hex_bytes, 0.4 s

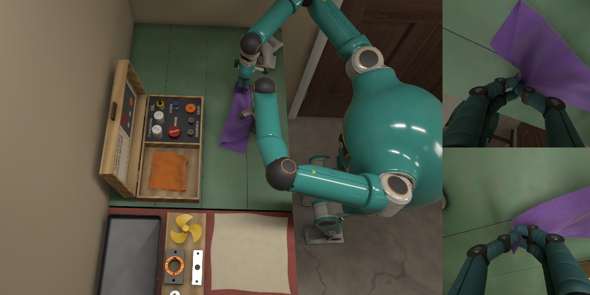R 140 1311 907, 0 100 0, -23 0 -97, 0, tips 0 -4 141, 12 6 144, -12 5 144. L 178 1301 720, 1 100 -2, -36 2 93, 0, tips 0 5 142, 12 -5 144, -12 -3 143. Base. Camera 2126, 4 90 44, 100 -4 0

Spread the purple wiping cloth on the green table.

800800800800800800FFF80080080080080080080080080081A7F77AF7FE7FD788FFF800800800800800800800800800800800800
